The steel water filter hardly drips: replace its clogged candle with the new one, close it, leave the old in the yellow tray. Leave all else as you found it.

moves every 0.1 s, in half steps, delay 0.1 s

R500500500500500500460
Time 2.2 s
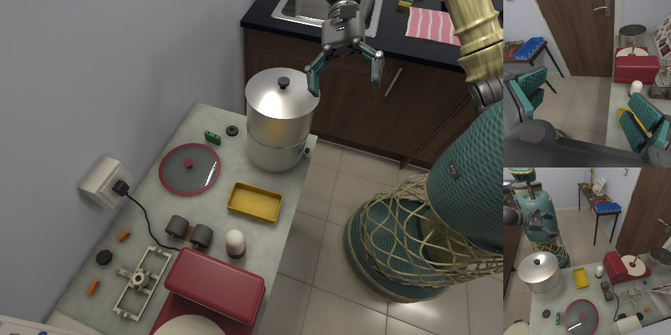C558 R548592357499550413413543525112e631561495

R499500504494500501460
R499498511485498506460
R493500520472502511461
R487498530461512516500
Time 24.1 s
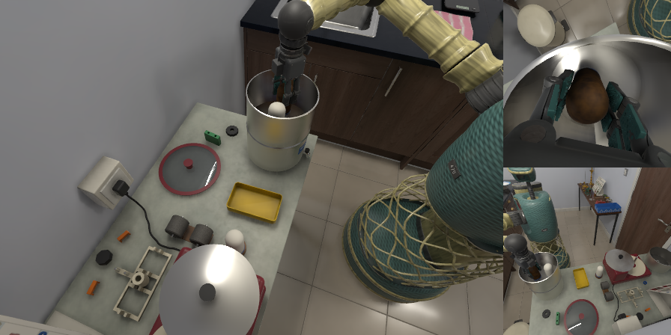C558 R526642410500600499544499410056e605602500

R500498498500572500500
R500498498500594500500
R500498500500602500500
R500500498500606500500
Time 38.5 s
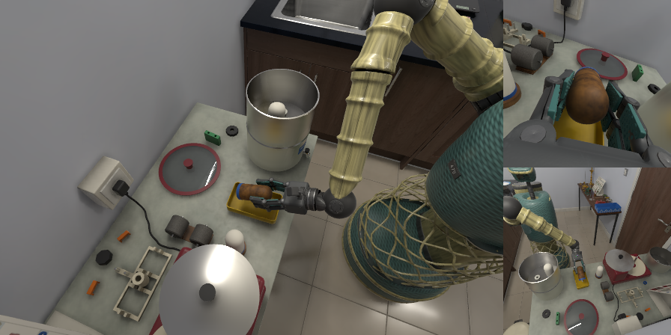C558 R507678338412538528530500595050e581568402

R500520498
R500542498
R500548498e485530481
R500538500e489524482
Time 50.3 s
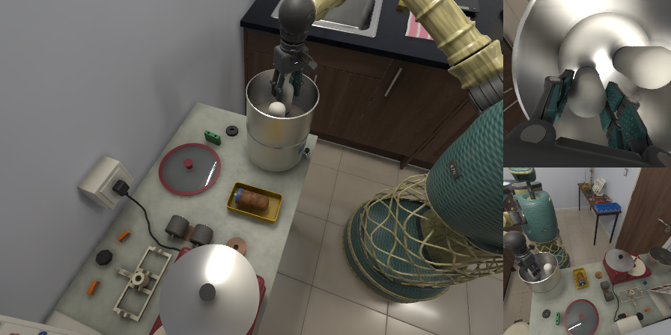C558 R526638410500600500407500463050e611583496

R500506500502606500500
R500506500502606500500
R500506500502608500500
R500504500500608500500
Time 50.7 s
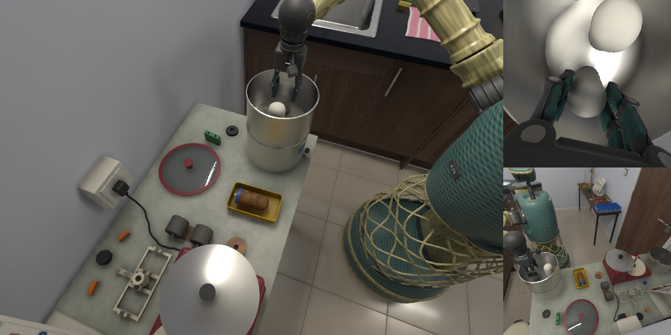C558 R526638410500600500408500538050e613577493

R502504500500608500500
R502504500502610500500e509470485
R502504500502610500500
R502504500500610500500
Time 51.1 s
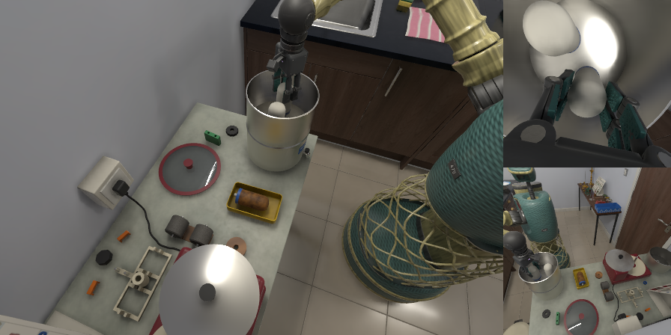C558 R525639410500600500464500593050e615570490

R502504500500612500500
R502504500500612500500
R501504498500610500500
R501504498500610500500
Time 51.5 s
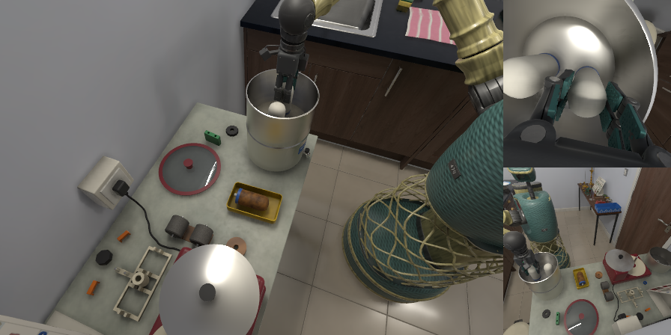C558 R525639410500600500543500590050e618562486

R501504498500612500500
R501504498500614500500
R501504498500616500500
R501504498500618500500
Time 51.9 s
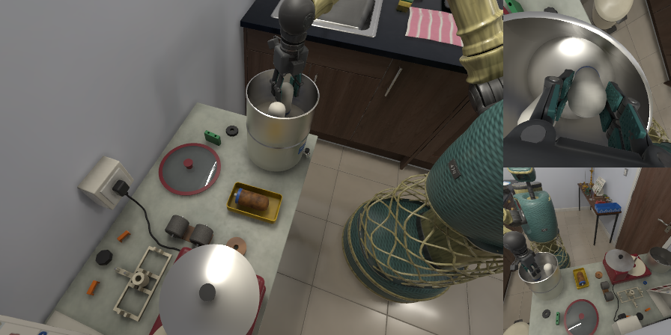C558 R526639410500600500596500529050e621553478

R501504498500608500500
R501504498502586500500
R501504498502558500500
R501504498502528500500
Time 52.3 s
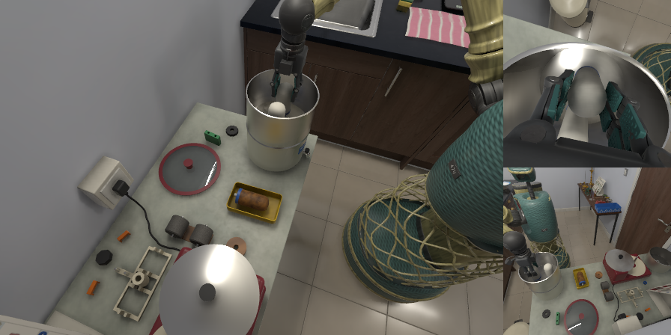C558 R526639410500600500594500465050e624543469

hold
R500504498500502500500
hold
R500498498
hold
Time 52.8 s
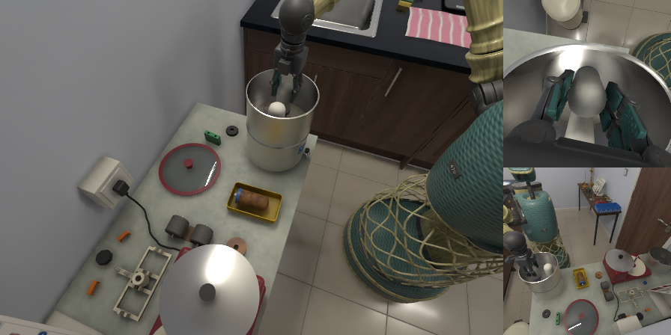C558 R526639410500600500588500453050e625541466

hold
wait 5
R500502498500498500510
R500504498500490500508
R500508498500460500500
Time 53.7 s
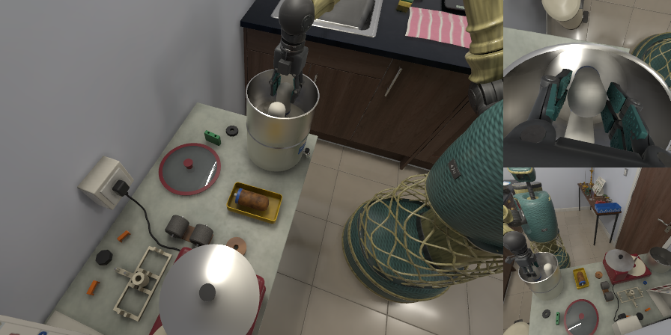C558 R526639410500600500589500454060e625541466

R500510500500428500500
R500508502500402500500
R500502500500388500500
R502500500500386500500
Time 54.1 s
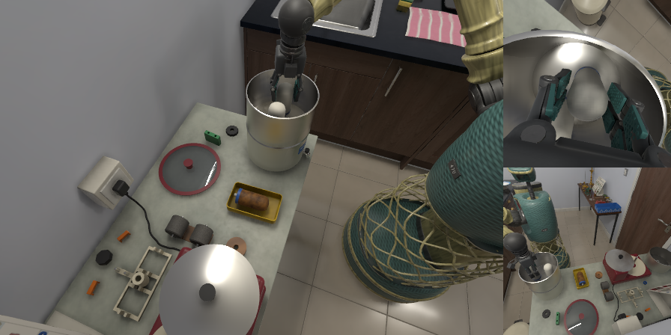C558 R525641410500600500599500510058e622548473

R502500500500388500500
R500500500500388500500
R500500498500388500500
R500500498500388500500
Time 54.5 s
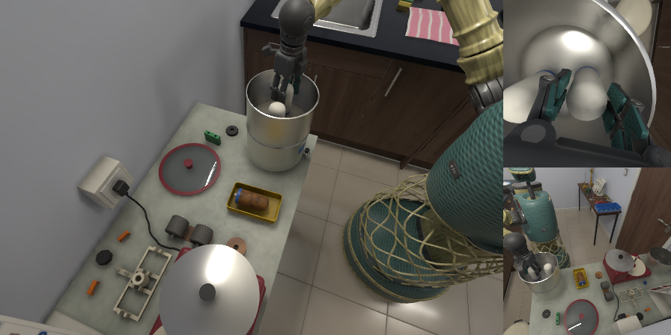C558 R526640410500600500559500581058e619558483

R500500500500388500500
R500502500500390500500
R500502500502392500500
R500500498502394500500
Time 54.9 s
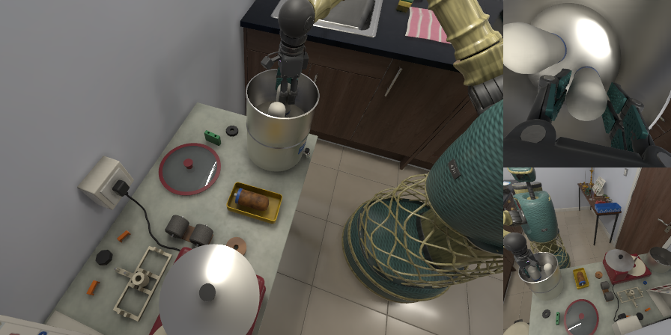C558 R526641410500600500481500598058e616567489

R501500498500394498500
R500500500500394498500
R500500500500394500500
R500500498500394500500e487538516
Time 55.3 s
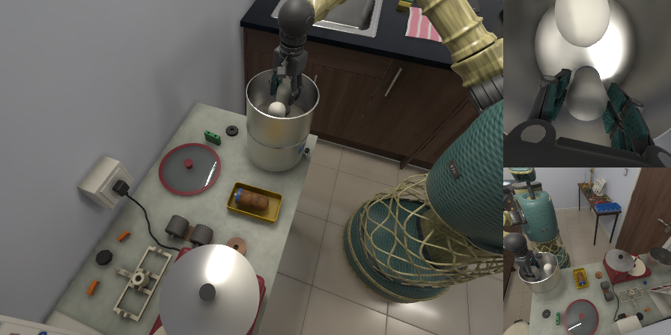C558 R526640410500600500422500563058e614574492

R501500498500392500500
R500500500500392500500
R500500500500394500500
R501498498500394498500
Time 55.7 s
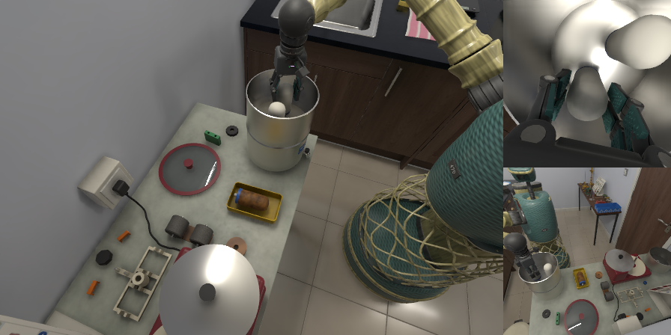C558 R525640410499600500402499479058e612581495

R500500500500398498500
R500500500500408500460
R500500500500440500460
R501500498500478500460
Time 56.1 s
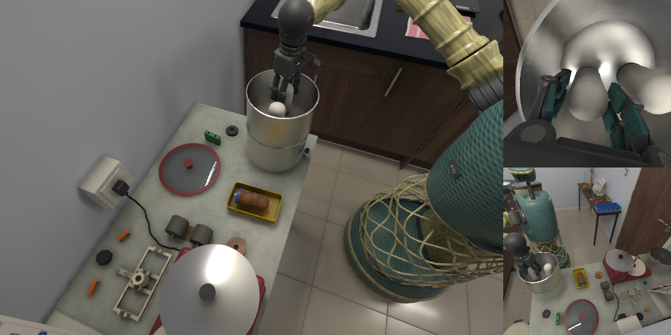C558 R526640410500600500439500421053e610587497

R500500500502524500490
R500500500502562500490
R500500500502590500490
R500500500502602500500e506478492
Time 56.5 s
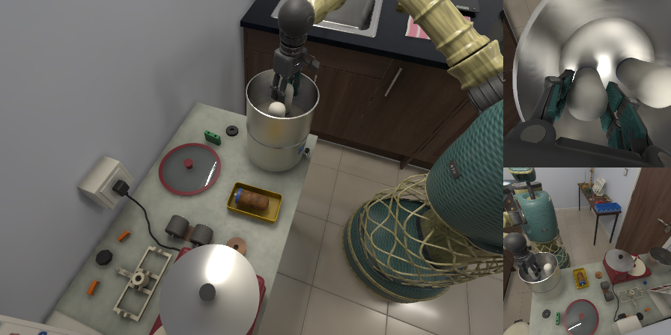C558 R526640410500600500421500438050e610586496

R500500500502606500500
R500500500502606500500
R500500498502608500500
R500500498502608500500
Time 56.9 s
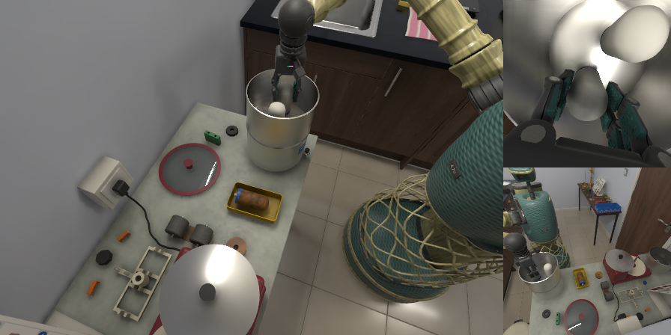C558 R526641410500600500401500512050e612580495

R500500498500606500500
R500500500500606500500
R500500500500608500500
R500500500500608500500e508470483
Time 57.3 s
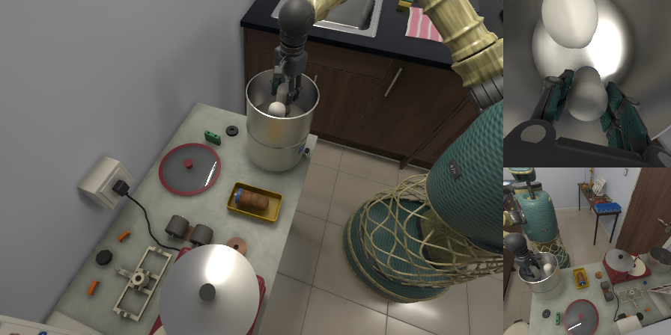C558 R526641410500600500439500579050e614573492

R500500498500606500500
R500500498500608500500
R500500500500610500500
R500500500500612500500
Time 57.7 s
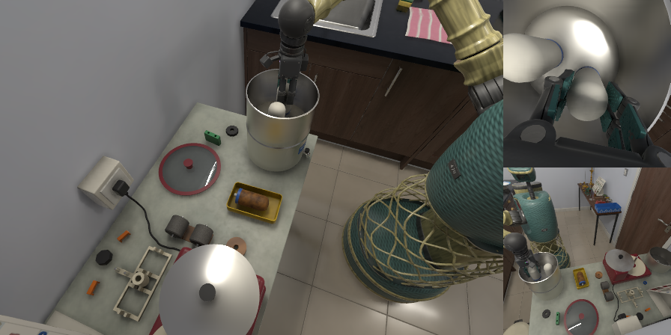C558 R526641410500600500504500600050e616566488

R500500500500612500500
R500500500500612500500
R500500500500612500500
R500500500500612500500
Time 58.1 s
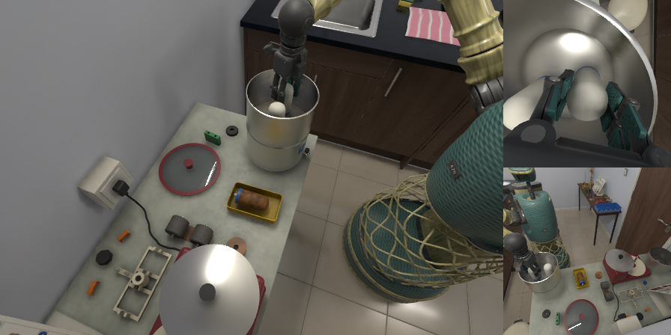C558 R526641410500600500583500556050e619557481

R500500500500614500500
R500500500502612500500
R500500500502600500500
R500498500502576500500
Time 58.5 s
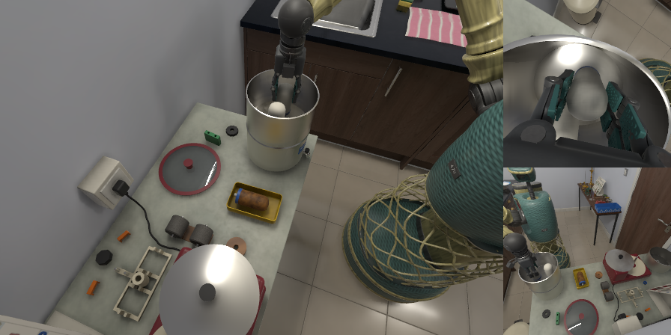C558 R526641410500600499597500477050e623547472

R500498500502538500500e504486483
hold
hold
R500500500500500500500
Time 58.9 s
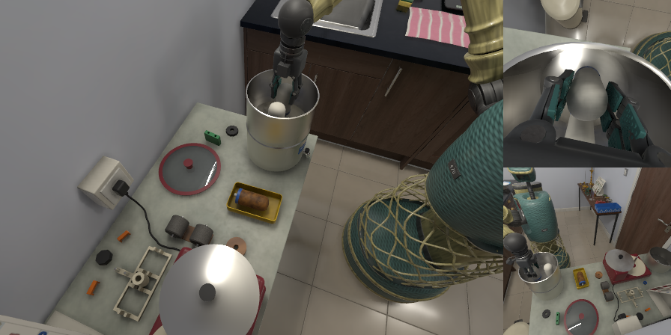C558 R525641410500600500588500453050e624543467

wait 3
R500500500500496500510
R500498500502488500508
R500498500502460500500
R500500498500428500500
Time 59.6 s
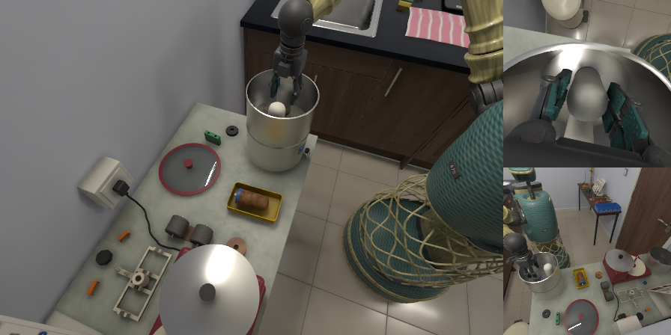C558 R525641410500600500589500455056e624543468

R500502500500404500500
R500500500500390500500
R501500498500386500500
R501500498500386500500
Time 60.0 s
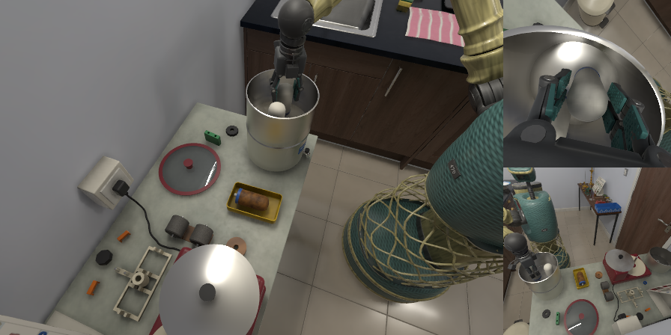C558 R525641410500600500598500520058e621551476

R500500500500388498500
R500500500500388498500
R500502500500388500500
R500500500500388500500
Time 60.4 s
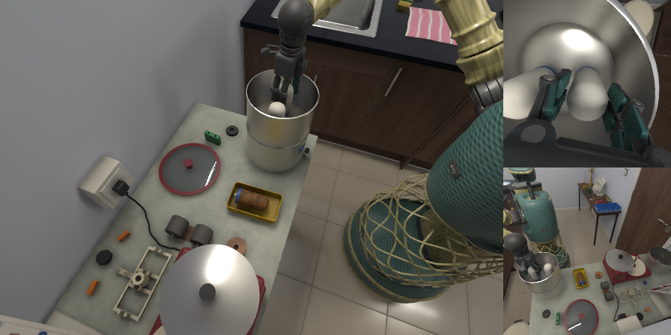C558 R525641410500600500550500586058e618561484

R500500498500390500500
R500500498500392500500
R501500498500394500500
R502500500500394498500
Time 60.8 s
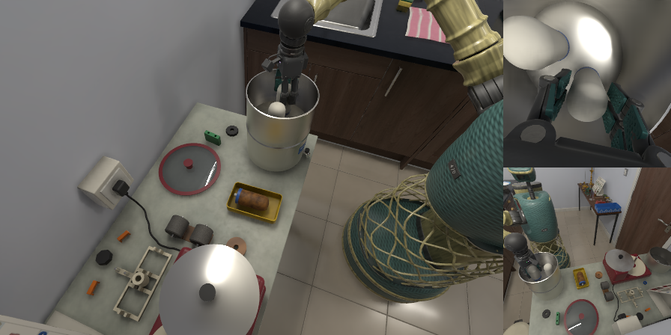C558 R525641410500600500471500596058e615569490

R500502500500392498500
R500500500500392500500e487538516
R500500500500394500500
R500500500500394500500
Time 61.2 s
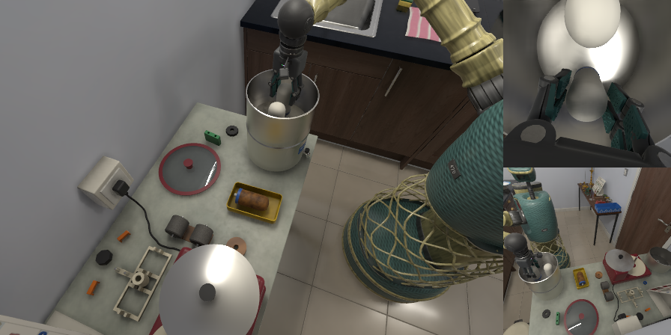C558 R525641410500600500416500555058e613577493

R500500498500394500500
R501500498500394500500
R501500498500392500500
R500500500502398500500
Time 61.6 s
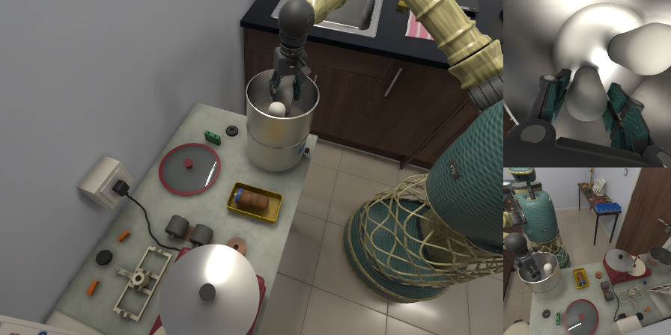C558 R526641410500600500405499470058e611583496

R500500500502408500460
R500500498500438498460
R500500500500478500460
R500500498500524500490e500500500
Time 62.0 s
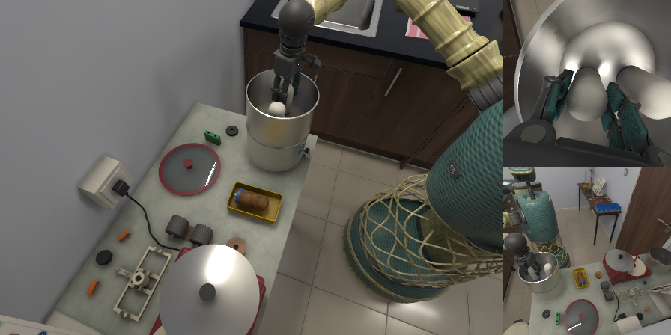C558 R526641410500600500442500419050e610587497

R500500498500564500490
R500500498500590500490
R500500498500602500500
R500500500500606500500
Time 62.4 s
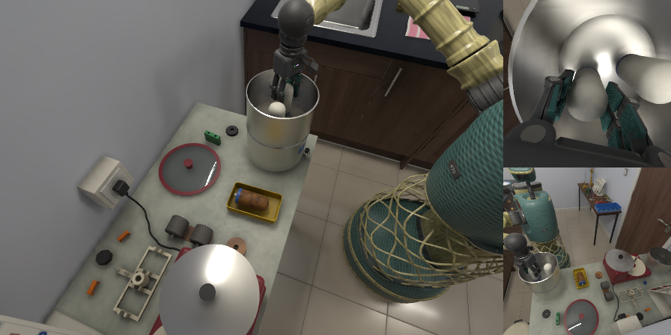C558 R526641410500600500416500446050e610585496

R500500500500606500500
R500500498500606502500e508476492
R500500498500608500500
R500500498500608500500
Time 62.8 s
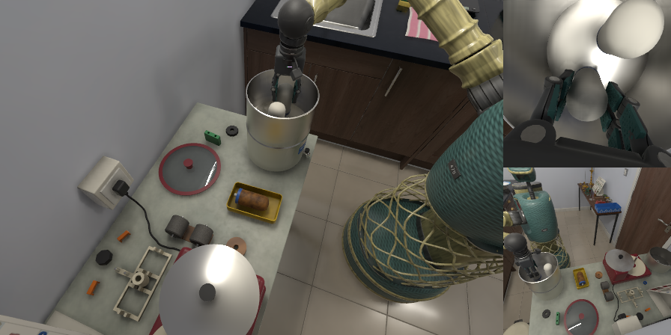C558 R526641410500600500402500522050e612579494

R500500498502606500500
R500500498502606500500
R500500498500608500500
R500500498500608502500
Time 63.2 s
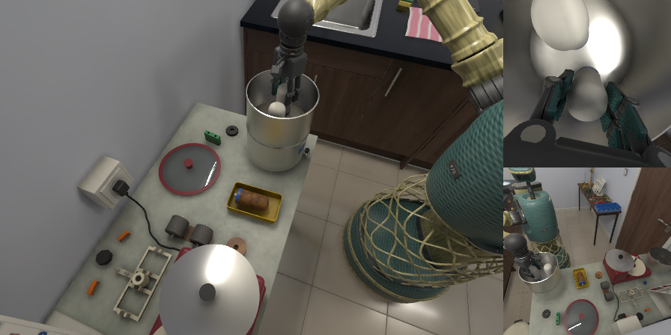C558 R526641410500600500447500585050e614573491

R500498498502608500500
R500498498502610500500
R500498498502612500500
R500498498502612500500e512462474
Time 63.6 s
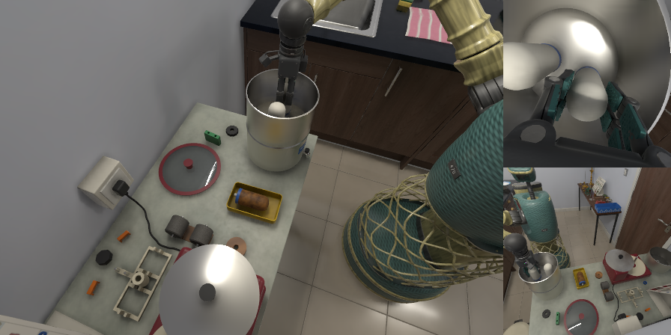C558 R526641410500600499525501597050e617564487

R500498498502612500500
R500498498502612500500
R500498498502612500500
R500498498502614500500
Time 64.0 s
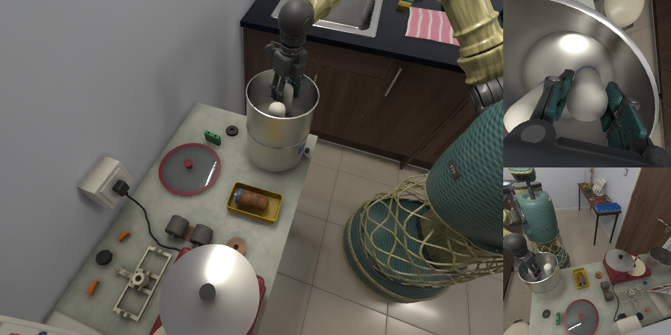C558 R526641410500600499588501547050e620556481

R500498498502610500500
R500498498502600500500
R500498498502576500500
R500498498502538500500
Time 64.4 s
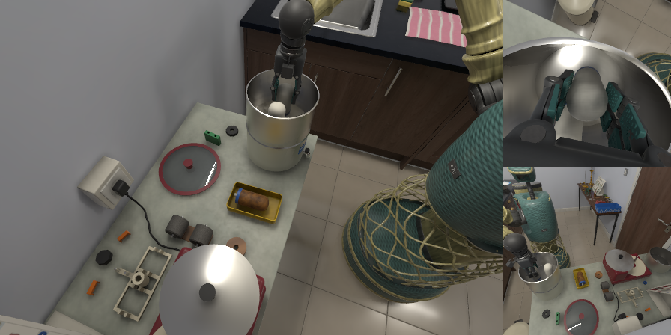C558 R526641410499600499595500469050e623546471

hold
hold
R500498498500498500510
R500498498500490500508
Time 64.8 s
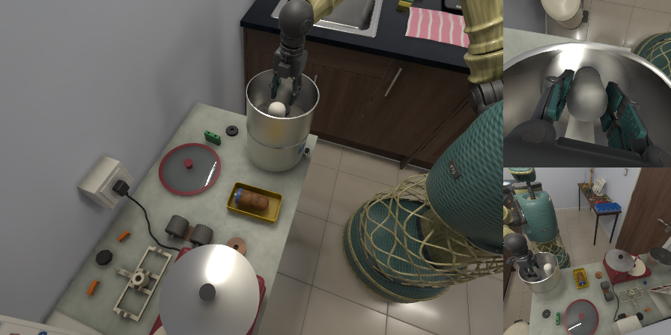C558 R526641410499600500588500453050e624543468

R500498498500458500500
R500500500501426498500
R500502502500402498500
R500500500500390500500
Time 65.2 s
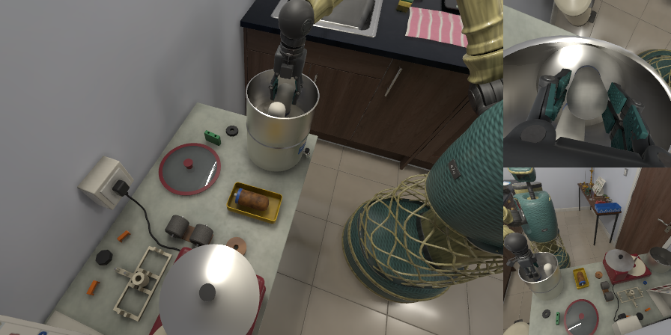C558 R525641410500600500598500480058e622547472

R500500500500386500500
R501500498500388500500
R500502498500388500500
R500500500500388500500
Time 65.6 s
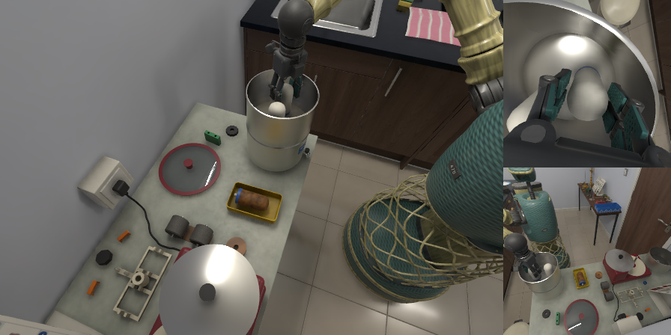C558 R525641410500600500581500559058e619557481

R500500500500388500500
R500500500500388498500
R500500500500390498500
R501500498500392500500
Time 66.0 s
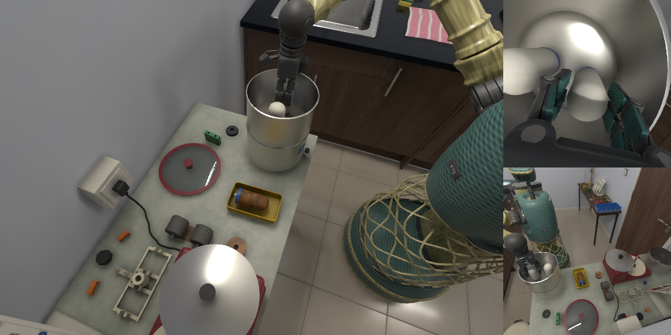C558 R525641410500600500511500599058e616566488

R501500498500394500500
R500500498500394500500
R500500500500394500500e488540519
R500500500500392500500
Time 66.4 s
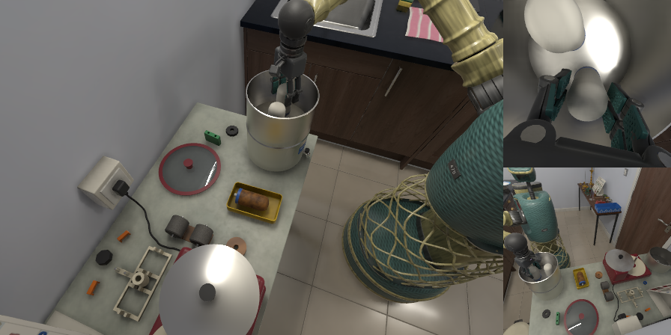C558 R525641410500600500436500577058e614574492

R500500500500392498500
R500500498500394498500
R501500498500394500500
R502500500500394500500
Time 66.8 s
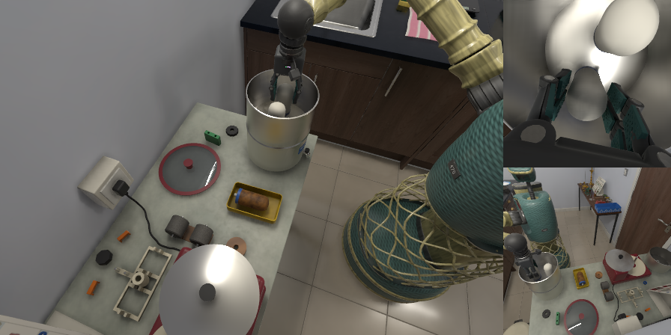C558 R525641410500600500400500509058e611581495

R500500500500394500500
R498500499500398500500
R500500498500406500486
R502500500500438500500
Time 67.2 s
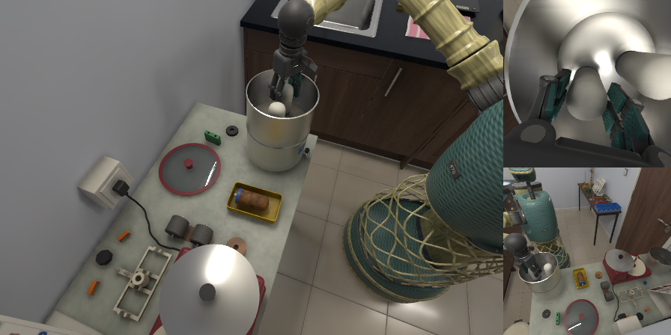C558 R525641410500600500423500436058e610586496

R502500500500478500500
R500500498500526500500
R500498498502564500500e501490496
R501498498502590500500
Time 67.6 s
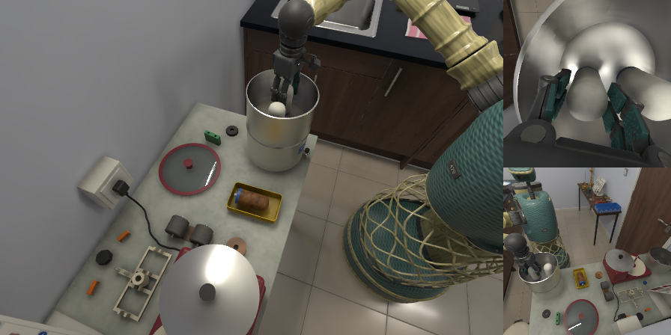C558 R525641410500600500437500423057e610587497

R500500498500602500500
R500500498500606500500
R500500498500608500493
R500500498500610502504
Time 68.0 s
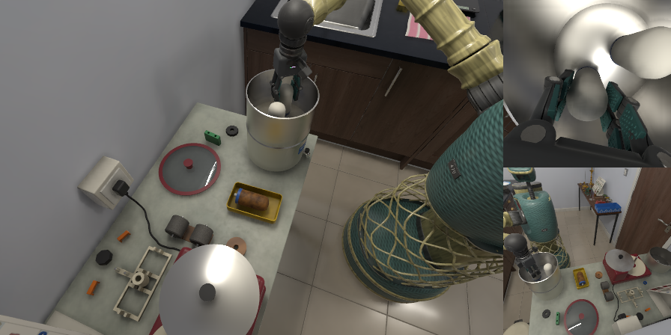C558 R526641410500600500401500483050e611583495

R500500498500608502500
R500500498500608500500
R500500498500608500500
R500500498502610500500e509470485
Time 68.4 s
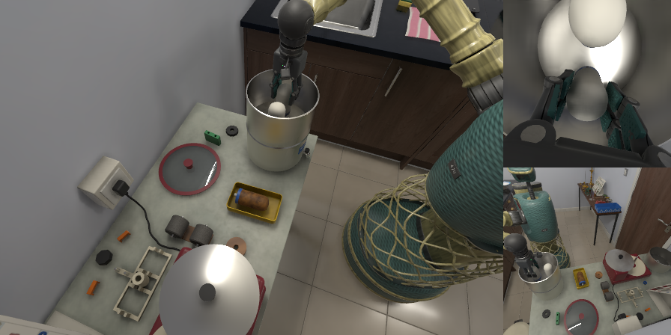C558 R526641410500600500420500560050e613576493

R500500498502608500500
R500500498500608502500
R500500498500608502500
R500498498502608500500
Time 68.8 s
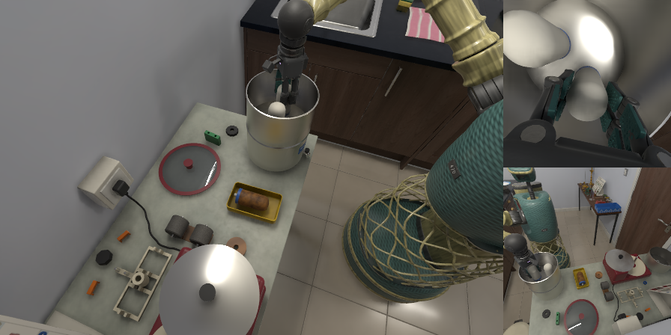C558 R526642410500600499487501599050e615569490

R500498498502608500500
R500498498502608500500
R500498498502610500500
R500498498502612500500
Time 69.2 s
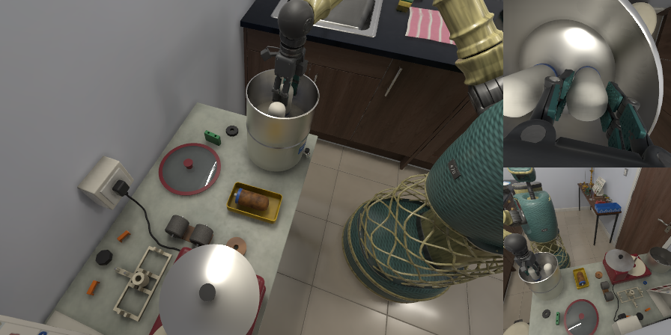C558 R526642410500600499563501578050e618561484

R500498498502612500500
R500498498502614500500
R500498500502610500500e512454456
R500498500502596500500
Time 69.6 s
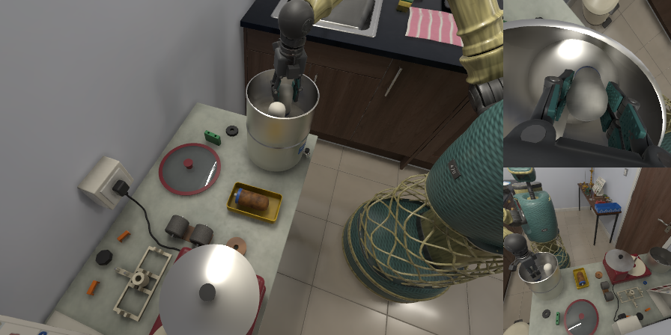C558 R526642410500600499599500516050e621551476

R500498500502574500500
R500498498500544500500
hold
hold
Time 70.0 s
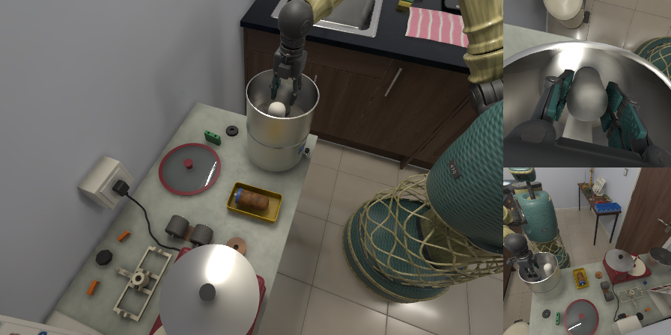C558 R526642410500600500590500456050e623544469

R500498498500504500510
hold
hold
hold
